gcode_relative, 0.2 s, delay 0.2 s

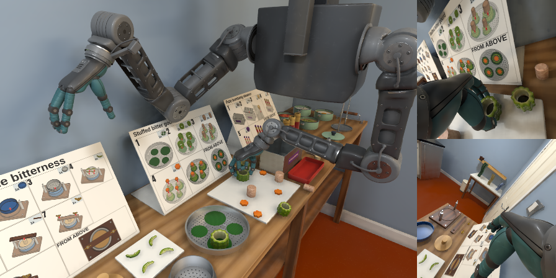R 621 -265 1224, 0 0 -100, 100 0 0, 96, tips 15 -12 123, 21 106 124, 4 106 125, -13 107 122. L 83 -164 878, -1 0 -100, -67 74 1, 47, tips 15 -16 124, 24 -78 125, 6 -79 125, -10 -40 62. Camera 888 315 1427, -71 -58 -40, -63 77 0

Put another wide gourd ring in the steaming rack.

T2 G91 G1 X6.3 Y1.1 Z10.9 A0.0 B0.0 C0.0 S32.3
T2 M100 (ring) 0.0 0.0 -1.0
